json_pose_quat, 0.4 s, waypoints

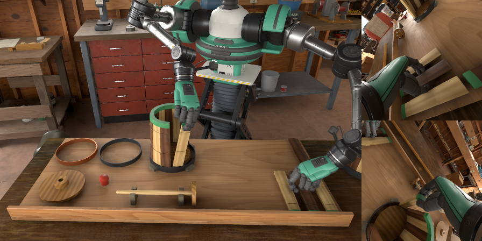R 575 49 974, 4 -17 -98, 74 67 -8, 10, tips 15 35 125, 20 60 127, 4 59 127, -10 40 67, -21 39 59. L 494 434 789, 1 -1 -100, -43 90 -1, 39, tips 15 -19 125, 24 -74 126, 6 -73 125, -10 -40 66, -21 -39 59. Base. Camera 1251 368 1440, -76 -38 -52, -45 90 -1
{"right": {"position": [0.575, 0.049, 0.974], "rotation": [0.055, 0.403, 0.911, -0.070], "gripper": 0.010, "thumb": [0.015, 0.035, 0.125], "index": [0.020, 0.060, 0.127], "middle": [0.004, 0.059, 0.127], "ring": [-0.010, 0.040, 0.067], "little": [-0.021, 0.039, 0.059]}, "left": {"position": [0.494, 0.434, 0.789], "rotation": [0.002, -0.218, 0.976, -0.004], "gripper": 0.039, "thumb": [0.015, -0.019, 0.125], "index": [0.024, -0.074, 0.126], "middle": [0.006, -0.073, 0.125], "ring": [-0.010, -0.040, 0.066], "little": [-0.021, -0.039, 0.059]}, "base": [0.000, 0.000, 0.000]}

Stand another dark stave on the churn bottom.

{"right": {"position": [0.578, 0.014, 0.965], "rotation": [0.019, 0.432, 0.902, 0.011], "gripper": 0.000, "thumb": [0.015, 0.044, 0.122], "index": [0.020, 0.054, 0.126], "middle": [0.005, 0.054, 0.125], "ring": [-0.010, 0.040, 0.066]}, "left": {"position": [0.494, 0.434, 0.788], "rotation": [0.001, -0.218, 0.976, -0.002], "gripper": 0.040, "middle": [0.006, -0.075, 0.126], "little": [-0.022, -0.040, 0.059]}}
